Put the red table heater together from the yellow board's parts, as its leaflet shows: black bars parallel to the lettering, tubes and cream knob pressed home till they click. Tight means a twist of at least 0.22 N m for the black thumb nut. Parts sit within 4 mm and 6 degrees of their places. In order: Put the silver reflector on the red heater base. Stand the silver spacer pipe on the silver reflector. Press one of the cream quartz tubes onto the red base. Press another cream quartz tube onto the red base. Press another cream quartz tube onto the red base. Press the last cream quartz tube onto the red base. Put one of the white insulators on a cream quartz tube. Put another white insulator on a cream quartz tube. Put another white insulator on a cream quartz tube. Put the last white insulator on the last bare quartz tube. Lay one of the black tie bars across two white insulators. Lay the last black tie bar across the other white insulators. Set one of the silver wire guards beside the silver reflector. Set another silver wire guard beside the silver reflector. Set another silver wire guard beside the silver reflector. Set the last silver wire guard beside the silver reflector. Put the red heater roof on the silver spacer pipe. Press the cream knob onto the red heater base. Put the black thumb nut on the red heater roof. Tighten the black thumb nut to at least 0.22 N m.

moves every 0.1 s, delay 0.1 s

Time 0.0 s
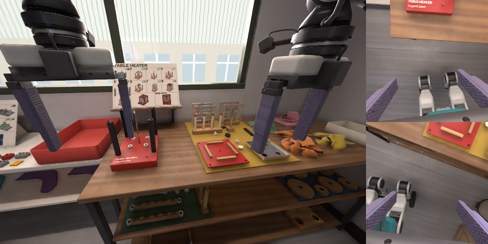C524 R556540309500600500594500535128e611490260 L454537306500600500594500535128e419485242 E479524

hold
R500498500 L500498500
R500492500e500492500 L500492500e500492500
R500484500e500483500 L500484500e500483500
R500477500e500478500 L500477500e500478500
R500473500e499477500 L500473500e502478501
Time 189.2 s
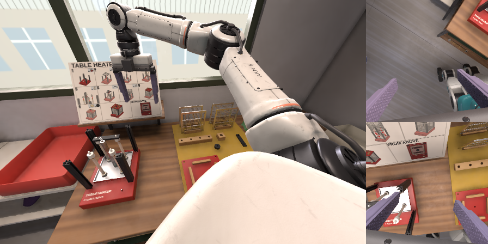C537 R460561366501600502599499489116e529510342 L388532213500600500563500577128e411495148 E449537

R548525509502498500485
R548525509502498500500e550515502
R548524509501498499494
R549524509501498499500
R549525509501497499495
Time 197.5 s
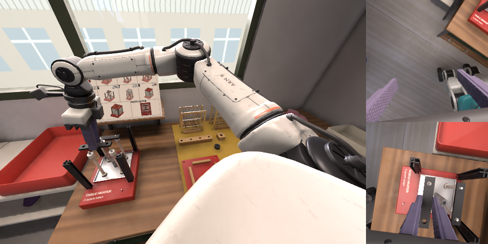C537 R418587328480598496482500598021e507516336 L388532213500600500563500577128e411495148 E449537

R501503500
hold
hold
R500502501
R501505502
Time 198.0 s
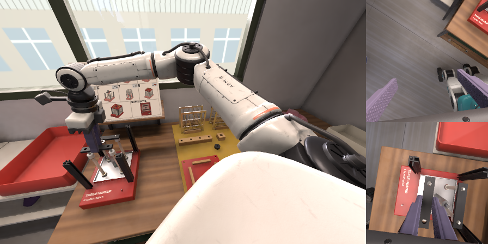C537 R418590328480598496483500598021e507518337 L388532213500600500563500577128e411495148 E449537

R501507502
R501508501
R500508500
R500508500
R500507500
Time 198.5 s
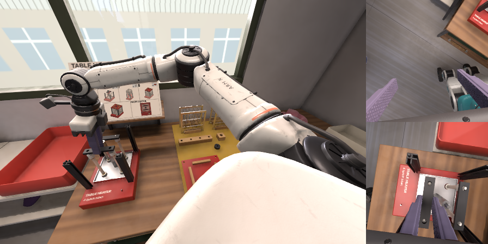C537 R419594329480598496483500598021e507520337 L388532213500600500563500577128e411495148 E449537

R500507500
hold
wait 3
R500501500500500500512
hold
R500500500
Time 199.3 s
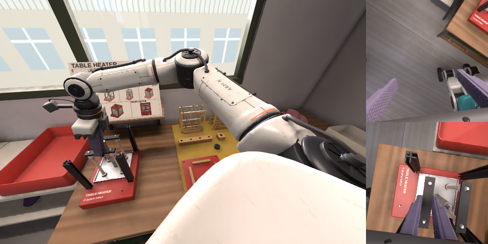C537 R419596329479598496483500598021e507521338 L388532213500600500563500577128e411495148 E449537

hold
hold
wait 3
R500498500
R500493500
R501477501e502487497
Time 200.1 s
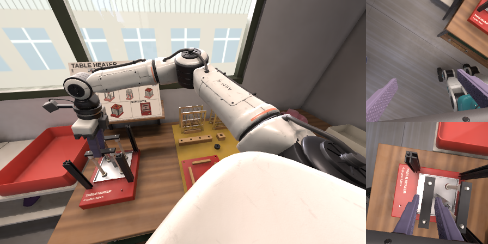C537 R419596329480598496483500598033e507521338 L388532213500600500563500577128e411495148 E449537

R504464503500500501500e508481498
R514468512500500502500
R526483522500500503500
R535496530500500504500
R539502533500500505500e549507517
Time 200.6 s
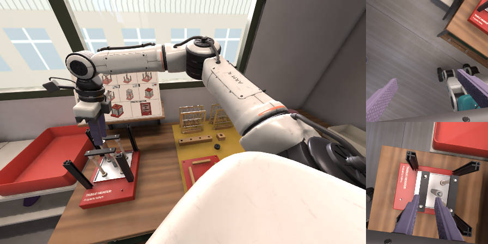C537 R425583334477597497483499598033e516515340 L388532213500600500563500578128e411495148 E449537

R540504534500500505500e550508513
R540504534500499504500e549512510
R540505534499499504500e548512506
R540505534499500504500
R540505534500500505500
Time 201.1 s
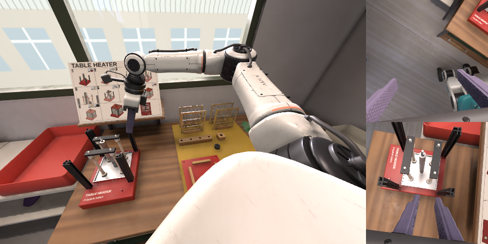C537 R446585352467594496482498598033e543520347 L388532213500600500563500577128e411495148 E449537

R540504534500500505500
R541505535500500504500
R541505535500499504500
R540504535500499505500
R540504534500500505500
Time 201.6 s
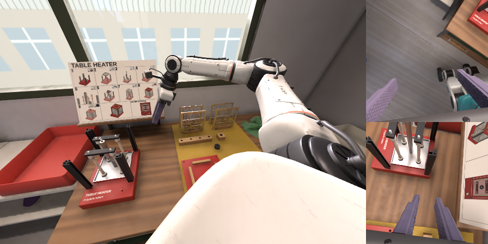C537 R469587371459591496481496598033e566530345 L388532213500600500563500577128e411495148 E449537

R540504534500500504500
R540504534500500504497
R540505535500500505500
R540505535500500505500e510502494
R540504535500500504500
